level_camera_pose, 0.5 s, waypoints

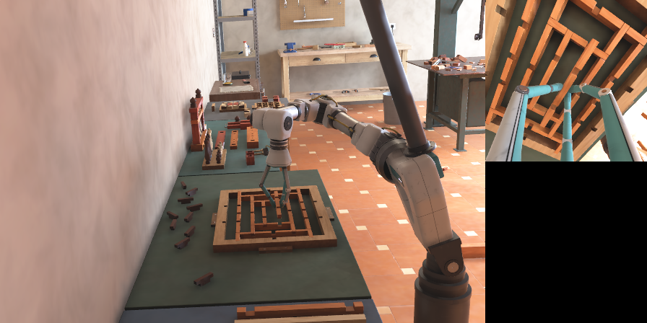R 85 661 1617, -4 100 1, 100 4 -1, 5, tips 0 -13 199, 4 6 197, -4 6 197. Base. Camera 710, -2 29 96, 100 6 0
R521665654496600501600504499005t500500500i500500500m500500500 B500500500

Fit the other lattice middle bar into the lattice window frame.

R522668655497600501600503499020t500524491i480483488m520482488
